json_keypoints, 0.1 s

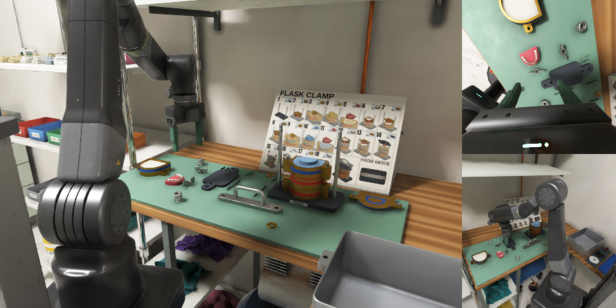R 521 -27 142, -1 -1 -100, 80 -60 0, 75. Base. Camera -401 -358 448, 92 20 -33, 20 -98 -2
{"arm": {"points": [522.6, -25.8, 261.9, 483.3, 1.9, 142.1, 559.5, -55.2, 141.7]}, "base": [0.0, 0.0, 0.000]}

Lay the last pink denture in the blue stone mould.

{"arm": {"points": [530.0, 14.3, 229.3, 485.7, 32.8, 109.5, 573.5, -4.1, 109.2]}}
